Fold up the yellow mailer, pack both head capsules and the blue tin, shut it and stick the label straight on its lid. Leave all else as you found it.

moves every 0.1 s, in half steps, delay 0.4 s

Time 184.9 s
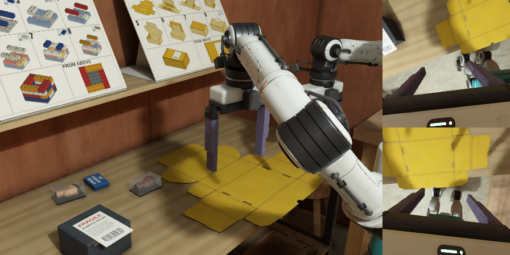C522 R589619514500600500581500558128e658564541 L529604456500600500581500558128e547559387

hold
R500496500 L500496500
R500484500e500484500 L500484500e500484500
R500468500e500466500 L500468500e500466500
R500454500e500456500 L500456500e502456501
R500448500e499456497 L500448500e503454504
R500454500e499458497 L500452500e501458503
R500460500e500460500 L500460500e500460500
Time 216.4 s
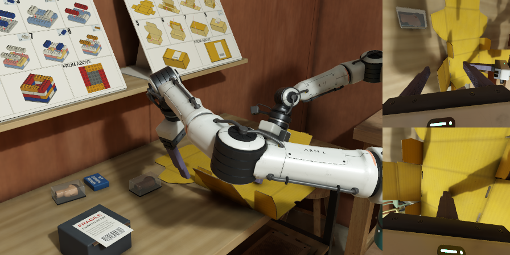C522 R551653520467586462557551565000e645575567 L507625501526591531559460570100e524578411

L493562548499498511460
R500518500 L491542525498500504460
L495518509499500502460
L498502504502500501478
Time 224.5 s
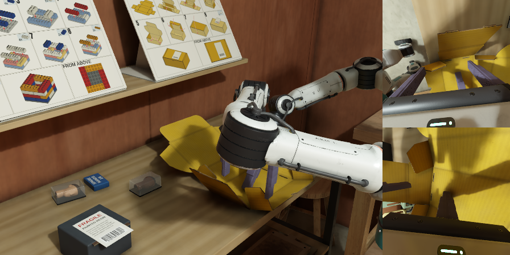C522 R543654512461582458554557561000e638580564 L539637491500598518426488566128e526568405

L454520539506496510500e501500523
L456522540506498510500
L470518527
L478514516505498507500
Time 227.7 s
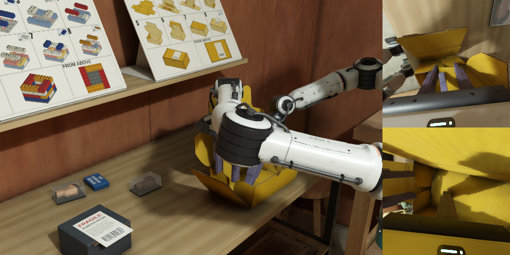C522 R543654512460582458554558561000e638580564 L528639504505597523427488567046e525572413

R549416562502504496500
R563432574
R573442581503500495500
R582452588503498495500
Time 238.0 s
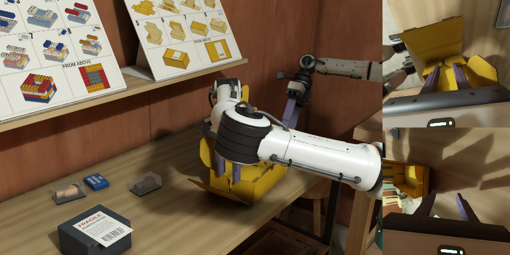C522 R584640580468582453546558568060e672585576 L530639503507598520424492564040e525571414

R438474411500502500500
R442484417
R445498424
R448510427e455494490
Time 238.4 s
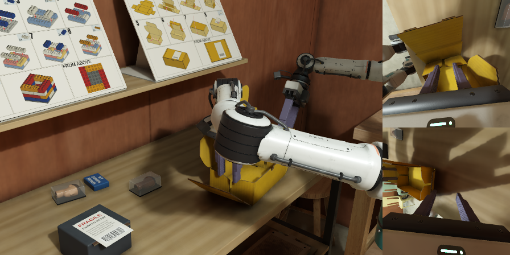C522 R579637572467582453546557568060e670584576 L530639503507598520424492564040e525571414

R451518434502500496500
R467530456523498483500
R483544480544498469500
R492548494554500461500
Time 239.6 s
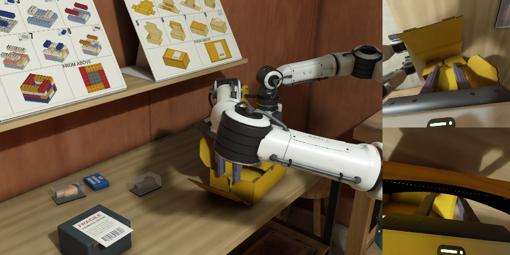C522 R560647544501600502557497582060e632570557 L530639503507598520424492564040e525571414

R501504503486500509490
R502502505482500513490
R502500505482500513474
R500502504496502503500
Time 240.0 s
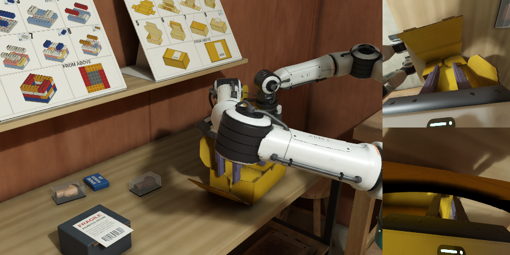C522 R562649547506599509557489582027e630569555 L530639503507598520424492564040e525571414

R502502505510502494500
R500500504508500493500
hold
R500502504501500498500
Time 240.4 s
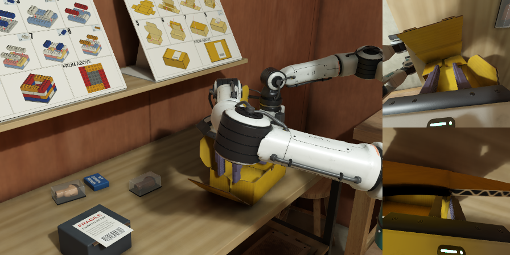C522 R562649547496600495557506582021e637571561 L530639503507598520424492564040e525571414

R496504498
R497502501 L497502501500500500500
hold
hold
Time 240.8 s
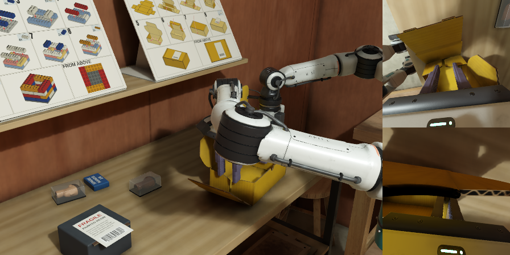C522 R563649548500600499557501582009e636571560 L530639503507598520424492564040e525571414

hold
hold
R502508501514502491500
R504514502528502481500
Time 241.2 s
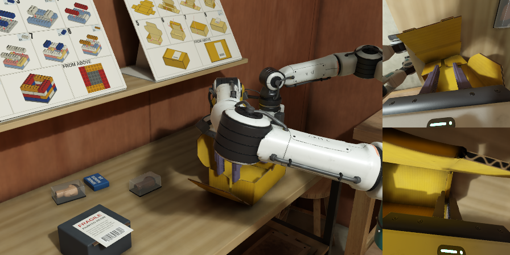C522 R562649548500600500557500582008e636570560 L529639503507598521424492564041e525571414

R506518505537502472500
R506520505541500470500
R504518505530500477500
R504518502517500489511
R502514501
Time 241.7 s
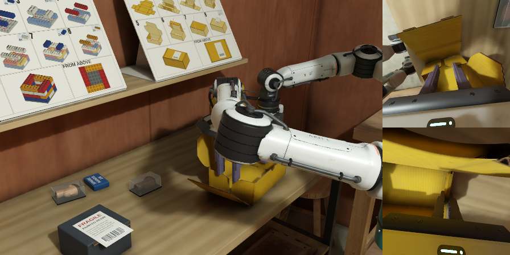C522 R563649549507599510557488582013e629569554 L529639503507598521424492564041e525571414

R503510499
hold
R499492502503502499500
R496466498485502510500
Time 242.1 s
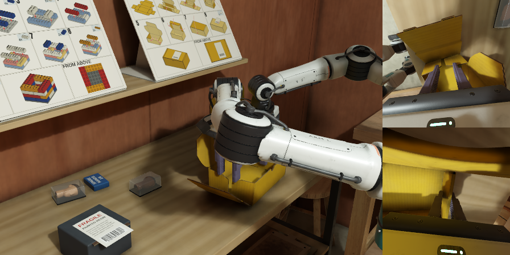C522 R563649549516596523555473579021e624569549 L529639503507598521424492564041e525571414

R493438492468500522500
R495428493465500524500
R497436496471500521470
R496462498483500511500
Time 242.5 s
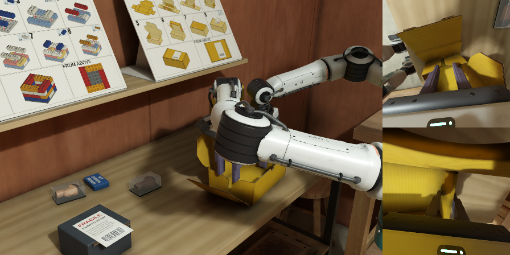C522 R563649549517596523555471578030e625568550 L529639503507598521424492564040e525571414

hold
R498506499
R498512499500500500500
R500518500
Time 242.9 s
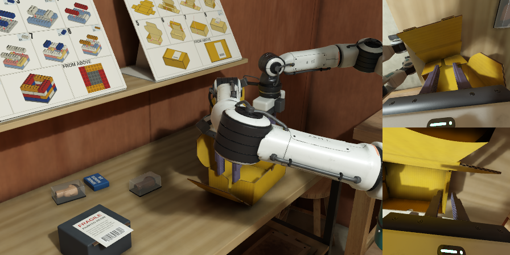C522 R563636547501600502557497582030e636564558 L529639503507598520424492564040e525571414

R499524502
R499530502
R499536502
R501538503
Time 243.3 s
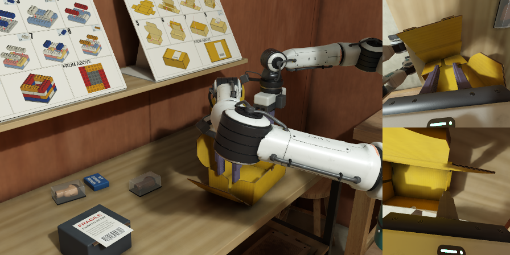C522 R562635547500600499557500582000e636565559 L529639503507598520424492564040e525571414

hold
R501536503
hold
hold
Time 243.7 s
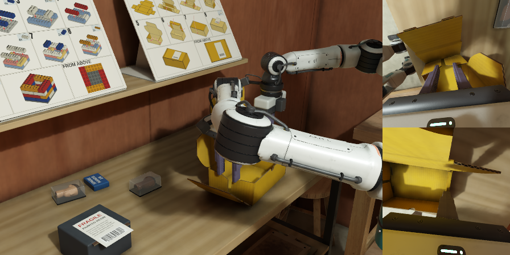C522 R562637547499600500557501582000e636566559 L529639503506598521424491564040e525571414

R501528503e498502499 L509470487497506492460
R501522503 L514440469499516488500
R501520503 L491442448510538494500
L469466430520558501500
L456484425524566506500
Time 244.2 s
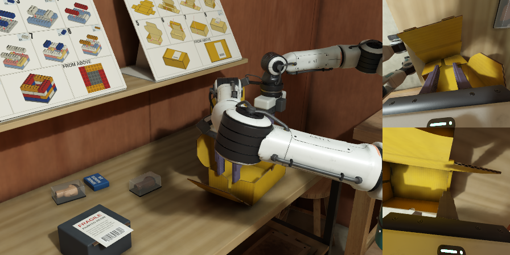C522 R562637547499600500557501582000e636566559 L530638502507598520424492565040e525571414

L454494433528566508500e509528414
L454500442530566511500
L455504449534564513500
L456506454534564513500
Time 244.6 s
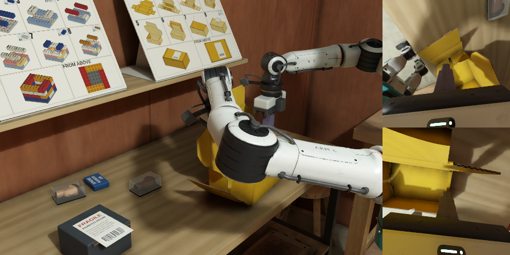C522 R562637547499600500557501582000e636565559 L527627489517595526449486585000e525572401

L458512460534562513540
L461538466530558516540
L465564472526550518540
L474576482519538515540
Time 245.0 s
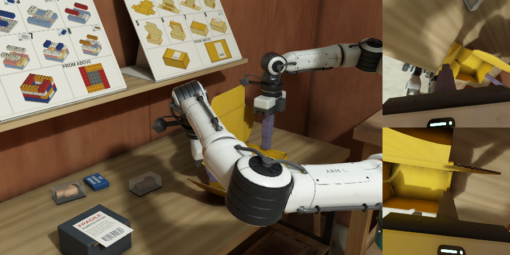C522 R562637547499600500557501582000e636565559 L517627476525589539497461592000e528579383

L481576490512526511540e500518496
L488548496505514507529e500508500
L496516500
hold
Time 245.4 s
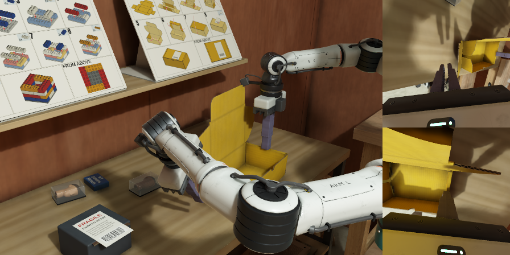C522 R562637547499600500557501582000e636565559 L509639468533582547540443572032e530587376

hold
L499502502500500500500
L501500507
L518486530
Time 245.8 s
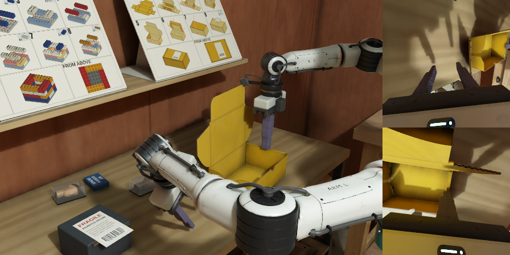C522 R562637547499600499557501582000e636565559 L508645467533582547546443568061e530588376

L538472556
L546468567
L545470569e488482536
L545470569
L545470569
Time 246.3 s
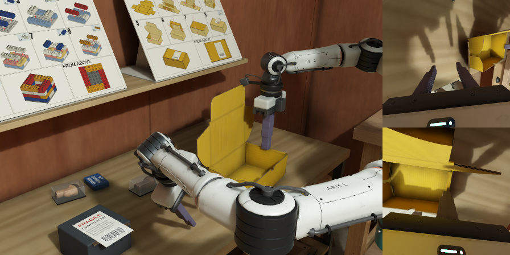C522 R562637547500600500557501582000e636565559 L509644470533582547546443568061e530588377

L549482571
L551496574
L550510573
L545520569497500501500e492494559
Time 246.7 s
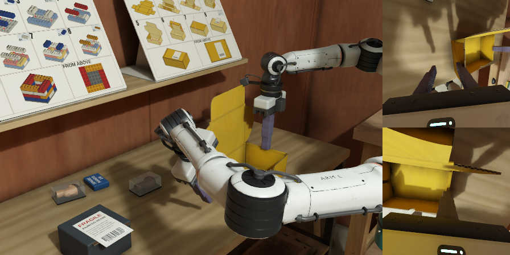C522 R562637547499600500557501582000e636565559 L520636485533582547546443568060e527585385

L532532546478502516500e495472579
L514542521455502530500e502452603
L504550509444500538500
L498550504443500540479
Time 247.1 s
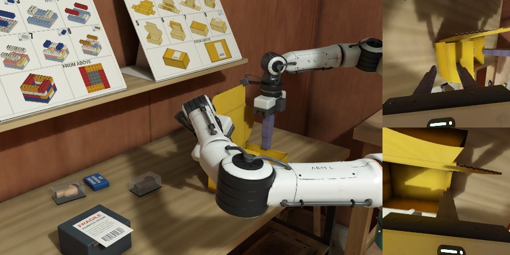C522 R562637547500600500557500582000e636565559 L531635500532582546546443568060e524584396

L492542494453500534500
L486532484467500523460
L482524479477500517460
L489520487483502511490
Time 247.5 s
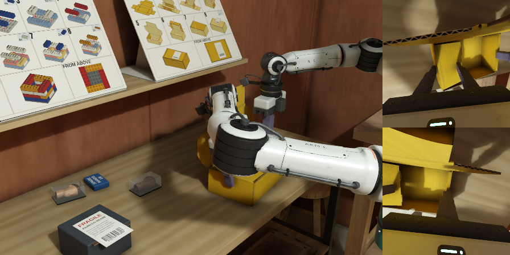C522 R562637547499600500557501582000e636565559 L535642507516597521555474580061e525575418

L494518495486500509490
L494518495491500504490
L494516495501500498490
L493512492512500490500
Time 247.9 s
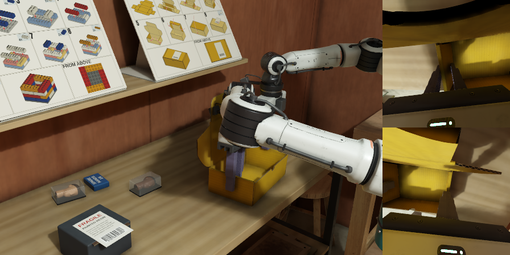C522 R562637547500600500558500582000e636565559 L533648504496600494556507582026e529572434

L494512495515500488490
L494512495512500490490e488508462
L494510495501500498490
L493510492488500505491
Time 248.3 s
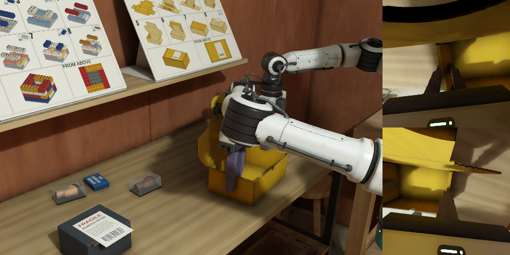C522 R562637547499600500558501582000e636565559 L533648503496600494557507582023e529572433

L494510495487500507492
L494510495494500503492
L493510492496500503492
hold
